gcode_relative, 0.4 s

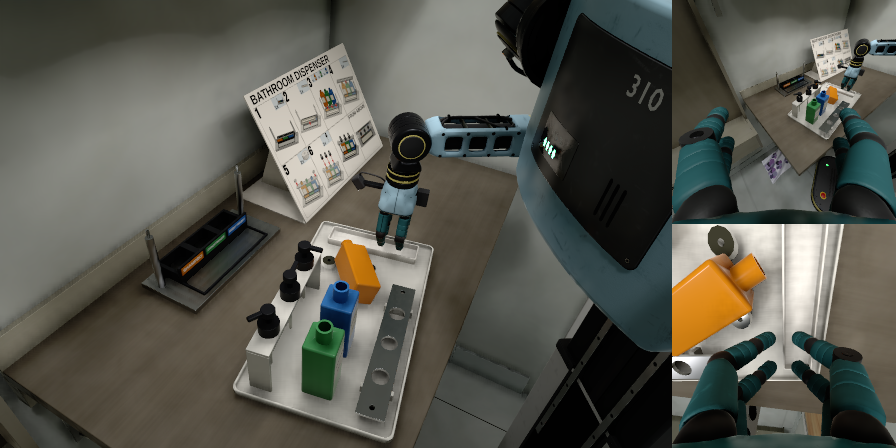R 182 -348 923, 0 0 -100, -36 -93 0, 16, tips 19 -16 131, 19 16 131, -19 16 131, -19 -16 131. L 325 284 1238, 37 -85 -37, -92 -37 -8, 112, tips 19 66 131, 19 -66 131, -19 -66 131, -19 66 131. Base. Camera 374 332 1506, -9 -77 -63, -100 7 5

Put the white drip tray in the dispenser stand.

T1 G91 G1 X0.1 Y0.3 Z-16.1 A-0.2 B0.2 C-0.2 S15.6
